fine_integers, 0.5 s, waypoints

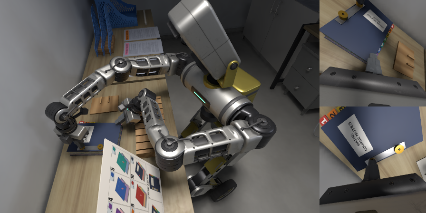R 603 -139 66, 0 0 -100, -71 70 0, 0. L 422 -187 53, 67 -29 -69, -16 -96 25, 0. Base. Camera 470 391 728, -29 -61 -74, -88 47 -5
60269,-13884,6592,-12152,28933,-1,0,42191,-18658,5259,26429,-859,10600,0,0,0,0

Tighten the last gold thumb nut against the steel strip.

60422,-14033,7300,-18833,25181,-52,3864,42328,-18622,4974,26441,-920,10433,0,-5,-4,0
